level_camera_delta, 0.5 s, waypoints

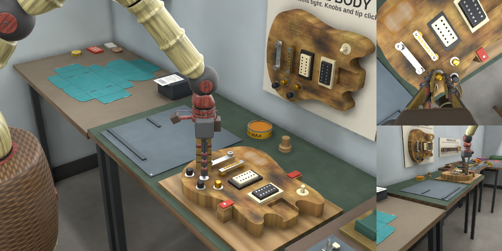R 30 778 1180, 0 100 0, 2 0 -100, 18. Base. Camera 1695, -1 47 88, 100 2 0

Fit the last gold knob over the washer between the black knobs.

R500509500500500500483 B500500500
